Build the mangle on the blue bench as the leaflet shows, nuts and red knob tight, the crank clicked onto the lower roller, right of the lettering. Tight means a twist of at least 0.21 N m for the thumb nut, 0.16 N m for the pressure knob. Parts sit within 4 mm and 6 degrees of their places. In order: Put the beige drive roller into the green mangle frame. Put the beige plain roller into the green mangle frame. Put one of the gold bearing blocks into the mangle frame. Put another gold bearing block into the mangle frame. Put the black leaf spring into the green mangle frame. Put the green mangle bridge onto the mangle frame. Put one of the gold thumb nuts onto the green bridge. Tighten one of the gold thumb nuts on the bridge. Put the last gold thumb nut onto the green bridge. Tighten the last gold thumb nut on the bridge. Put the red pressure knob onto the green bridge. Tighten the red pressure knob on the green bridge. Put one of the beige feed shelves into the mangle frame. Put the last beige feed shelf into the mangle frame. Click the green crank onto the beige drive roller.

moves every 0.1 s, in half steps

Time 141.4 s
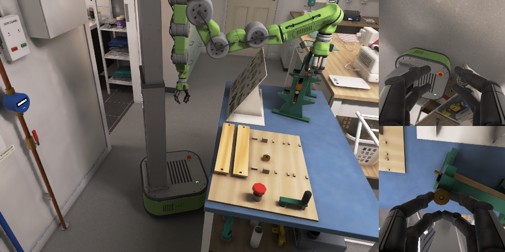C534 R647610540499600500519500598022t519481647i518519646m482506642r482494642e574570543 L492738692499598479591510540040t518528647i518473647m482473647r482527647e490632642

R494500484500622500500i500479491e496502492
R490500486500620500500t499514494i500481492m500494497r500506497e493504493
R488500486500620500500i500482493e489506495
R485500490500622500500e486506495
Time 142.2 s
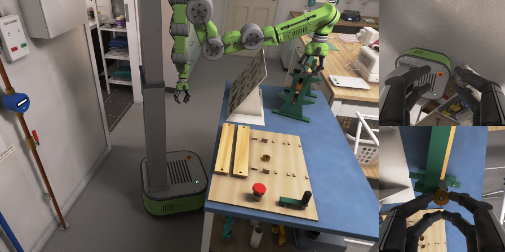C534 R642610537500600500593500464022t518480647i518518646m482506642r482494642e569572542 L492738692499598479591510540040t518528647i518473647m482473647r482527647e490632642

R484500506500614500500t500499500i500500499m500501500r500499500e490510503
R488500504500570500500t500498500i500501500m500502500r500498500
R496500499500514500500t500498500i500501500m500502500r500498500
R503500495500450500500t500497500i500501500m500502500r500498500
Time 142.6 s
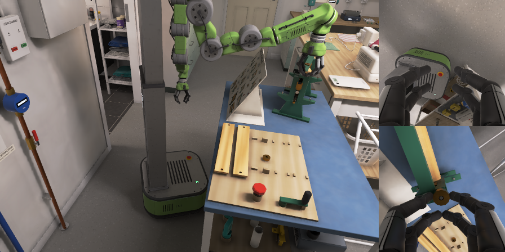C534 R641611538500600500575500434027t518478647i518520646m482508643r482492643e568574542 L492738692499598479591510540040t518528647i518473647m482473647r482527647e490632642

R510500493500404500500t500494500i500505500m500508501r500492501
R513498492500384500500t500493500i500509500m500516503r500485503
R515498496500380500500t501497500m500516503r500484503
R516498502500380500500i500504500m500512502e516484499
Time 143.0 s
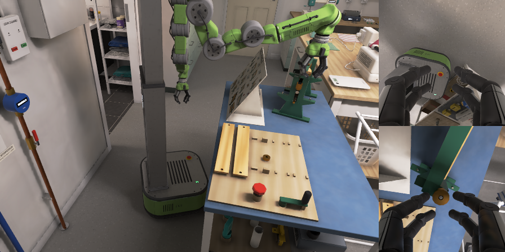C534 R644611536500600500599500511040t518472647i518528646m482522645r482478645e569569542 L492738692499598479591510540040t518528647i518473647m482473647r482527647e490632642

R517498504501380498500m500507501r500493501e517494500
R514498508501380498500i500499500m500504501r500496501e516498502
R512498511500380500500e514496505
R507498515500380500500e511498508
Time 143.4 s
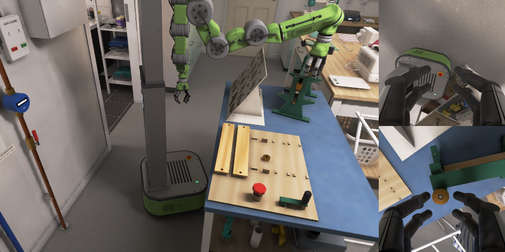C534 R647611538499600500555500583039t519472647i518528646m482527646r482473646e573568542 L492738692499598479591510540040t518528647i518473647m482473647r482527647e490632642

R506498516501380498500e507498507
R500498517501380498500e504500508
R497498518498378499500e501500508
R493498517498380499500e499502509
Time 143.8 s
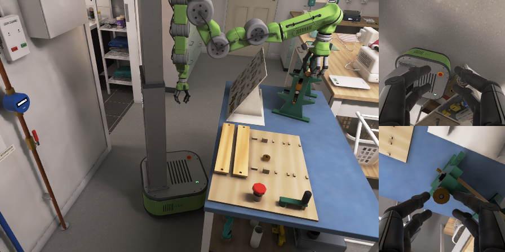C534 R648611542500600500482500598039t519472647i518528646m482527647r482473646e573567544 L492738692499598479591510540040t518528647i518473647m482473647r482527647e490632642

R490498517500380500500e496502509
R485498514500380500500e493504507
R483500510500380500500e489504505
R483498507500380500500e488502504
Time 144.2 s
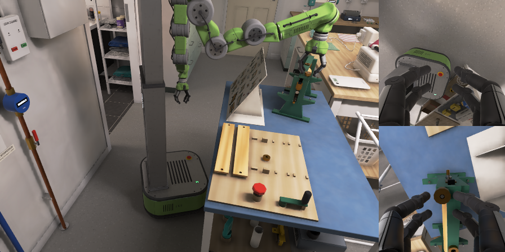C534 R645611545500600500408500540039t519472647i518528646m482527647r482473647e571568545 L492738692499598479591510540040t518528647i518473647m482473647r482527647e490632642

R479500505500380500500e486504502
R478500499500380500500e484506501
R478498497500380500500e486504500
R481498492500378500500e488502496
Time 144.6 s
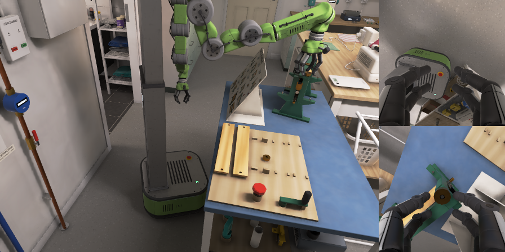C534 R641611545500600500410500456039t519472647i518528646m482527647r482473647e567569545 L492738692499598479591510540040t518528647i518473647m482473647r482527647e490632642

R484500488500378500500e489502495
R486500485500380500500e492502494
R488498482500380500500t500504500i500498500m500497500r500503500e495500494
R491498481499380502500t500509500i500492500m500492500r500508500e497498493
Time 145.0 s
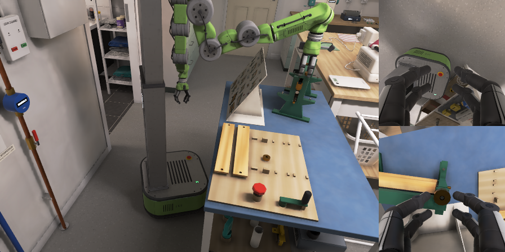C534 R639611542501600500477500403036t519474647i518527646m482526647r482474647e565570544 L492738692499598479591510540040t518528647i518473647m482473647r482527647e490632642

R495498482500388500500t500503500i500498500m500498500r500502500e500496493
R498498489500428500500t500512496i500483495m500483495r500517495
R498500496500472500500t500503500i500498500m500498500r500502500
Rt500502501i500497501m500496501r500504501
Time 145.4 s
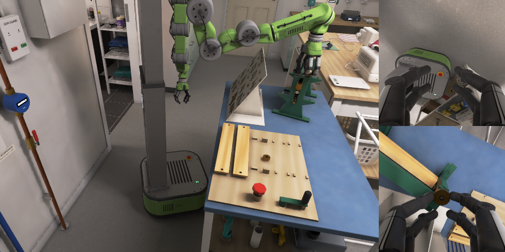C534 R639611540500600500520500402025t519480646i518521646m482516645r482484645e564569543 L492738692499598479591510540040t518528647i518473647m482473647r482527647e490631642

Rt500507498i500490498m500494499r500506499
R497498500500508500500t500523489i500467484m500470485r500530485
R498498506500548500500t500535479i500452467m500456468r500544468
R500498514500594500500t500529484i500458474m500469479r500530479
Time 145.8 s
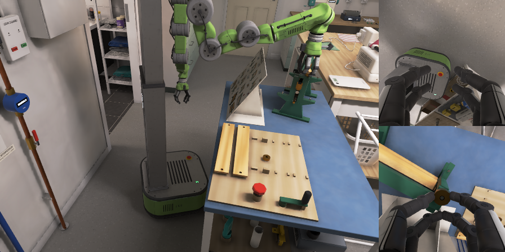C534 R639611541500600500497500400021t519483646i518519646m482505641r482495640e565570544 L492738692499598479591510540040t518528647i518473647m482473647r482527647e490631642

R503498517500616500500t500528486i500461479m500476486r500524486
R506498516500620500500t500525488i500464481m500479489r500521489e513512506
R510498514500620500500t500524489i500465483m500480490r500519490e513500506
R511498512500622500500t500522490i500467484m500482490r500518490e513496506
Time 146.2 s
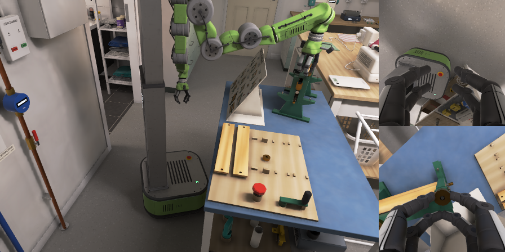C534 R640611544500600500429499430021t519483646i518520646m482505642r482495642e567572545 L492738692499598479591510540040t518528647i518473647m482473647r482527647e490631642

R513498509498622499500t500520492i500469486m500484492r500516492e517496504
R515498506498620499500t500518492i500472487m500487493r500513493e518498503
R516498502501620498500t500517493i500473489m500488494r500511494e519498501
R517498500501622498500t500515494i500476490m500490495r500510495e518494498
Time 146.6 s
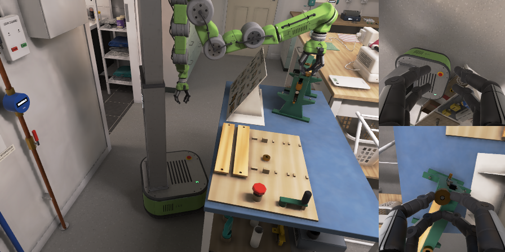C534 R644611545500600500402500521021t519483646i518520646m482505642r482494642e571571545 L492738692499598479591510540040t518528647i518473647m482473647r482527647e490632642

R516498494500622500500t500514495i500477491m500492496r500508496e518494498
R514498490500620500500i500478492m500493497r500508497e518496495
R511498488500620500500t499513495i500479492r500507497e512498494
R509498487498620499500i500480493m500494498r500506498e510500493
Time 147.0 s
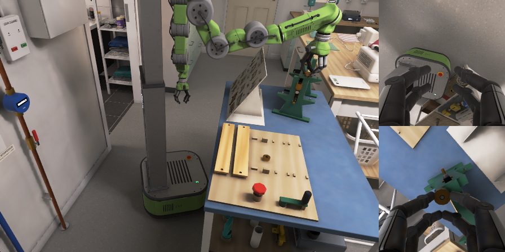C534 R647611543499600500454499589022t519482646i518520646m482506643r482494642e574570544 L492738692499598479591510540040t518528647i518473647m482473647r482527647e490632642

R506498485498622499500t499512496i500482493m500496498r500504498e506500492
R503498482501622498500t500511496i500483494e503500492
R498498482501622498500m500497499r500503499e500502490
R494498484500620500500t500510496i500485495m500498499r500502499e496502492
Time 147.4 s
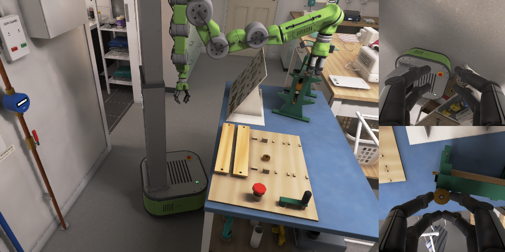C534 R647611539500600500539500592022t519481647i518519646m482506643r482494643e574571543 L492738692499598479591510540040t518528647i518473647m482473647r482527647e490632642

R490500486500620500500i500486495m500499499r500501499e492502494
R488500486500622500500r500501499e489504495
R484498488500622500500t500513496i500486495m500496499r500504499e486506495
R481498492500622500500t500517494i500482493m500492497r500508497e484504498
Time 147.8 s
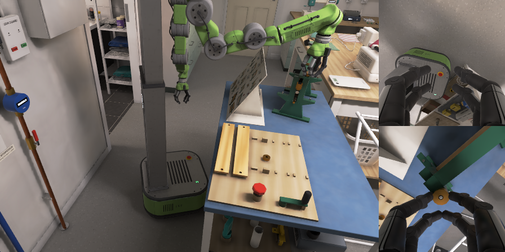C534 R645611537500600500595500530022t518480647i518518646m482507643r482493643e572571542 L492738692499598479591510540040t518528647i518473647m482473647r482527647e490632642

R481500496500622500500t500519493i500479491m500490495r500510495e483504500
R480500501500622500500t500514495i500485494m500493496r500507496e482506502
R479498505500622500500t500505499i500495499m500498499r500502499e485508504
R483498507500614500500t500499500i500501500m500501500r500499500e489514505
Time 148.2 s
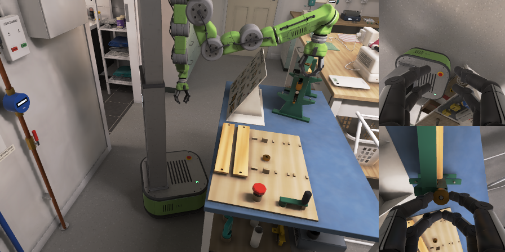C534 R641611537500600500584500446023t518480647i518519647m482506643r482494643e568572542 L492738692499598479591510540040t518528647i518473647m482473647r482527647e490632642

R490498507500570500500t500498500i500501500m500502501r500498501
R496500502500514500500t500498499i500502499m500503500r500497500
R503498495500450500500t500497499m500503500r500497500
R509498491500406500500t500495500i500505500m500509501r500491501
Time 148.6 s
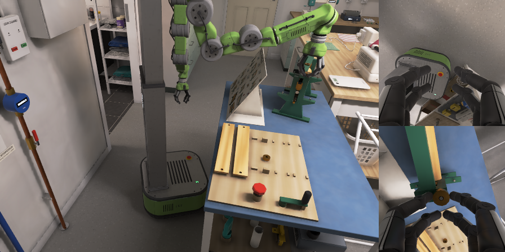C534 R641611537500600500586500449029t518476646i518521646m482509643r482491643e568573542 L492738692499598479591510540040t518528647i518473647m482473647r482527647e490632642

R513498492500386500500t500494500i500508500m500515502r500485502
R515500496500382500500t500497500m500515503r500485503
R516500502500382500500i500503500m500511502r500489502e514482500
R517498504501382498500m500507502r500493502e516490502
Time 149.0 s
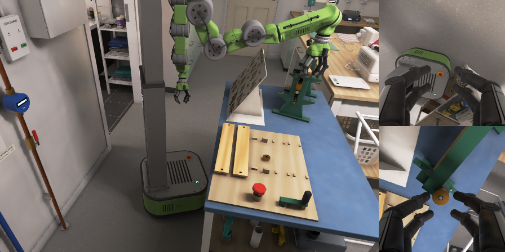C534 R645611537500600500595500531039t518472647i518528646m482524646r482475646e570568542 L492738692499598479591510540040t518528647i518473647m482473647r482527647e490632642

R514498508501382498500e515496503
R510498510500382500500e514498505
R508498513500382500500e513502506 Le500498500
R506496516501382498500e510500507
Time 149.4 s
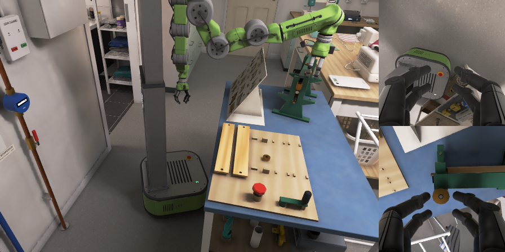C534 R648611539499600501538500592039t518472647i518527646m482527647r482473647e573568542 L492738692499598479591510540040t518528647i518473647m482473647r482527647e490632642

R500498517501382498500e504498508
R497500518498382499500e501498508
R496500517498384499500e499502509
R491498516500382500500e497504508
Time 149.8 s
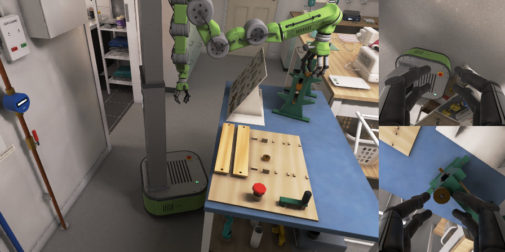C534 R648611542500600500465500594039t518472647i518527646m482527647r482473647e573567544 L492738692499598479591510540040t518528647i518473647m482473647r482527647e490632642

R487498515500382500500e493504507
R485498511500382500500e488504506
R483498507500382500500e488506504
R479498505500382500500e486504502
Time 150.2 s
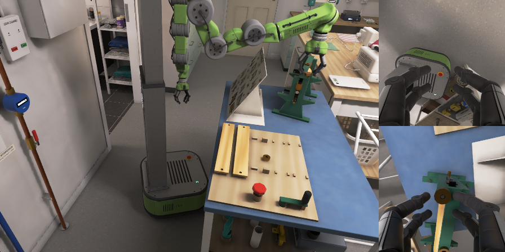C534 R645611545500600500403500525039t518472647i518527646m482527647r482473647e571569545 L492738692499598479591510540040t518528647i518473647m482473647r482527647e490632642

R479498502500382500500e484502501
R480500498500382500500e486502500
R482500495500382500500e487504498
R483500490500382500500e488506496
